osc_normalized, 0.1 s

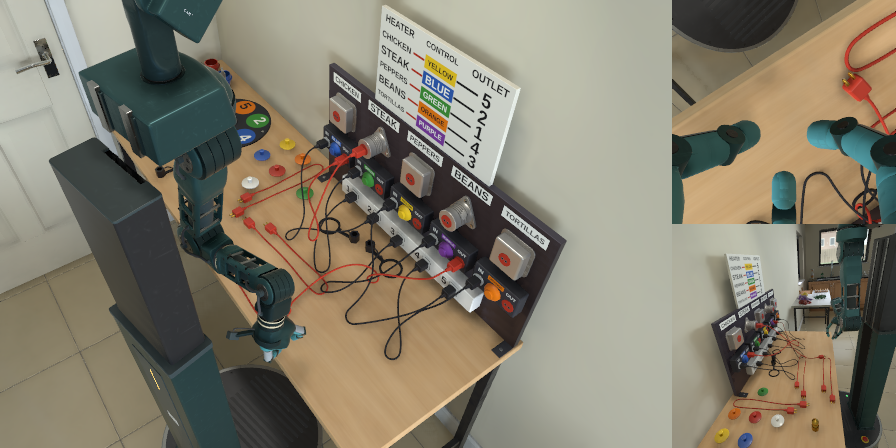R 97 -143 109, 33 18 -93, 87 33 38, 39, tips 0 -28 152, 24 14 152, -24 14 153. Base. Camera -346 -734 1308, 49 47 -73, 69 -72 1

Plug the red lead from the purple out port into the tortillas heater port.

[0.000, 0.000, 0.000, 0.000, 0.000, 0.000, 0.47, 0.000, 0.000, 0.000, 0.000, 0.000, 0.000, 0.000, 0.000, 0.000, 0.000, 0.000, 0.097]
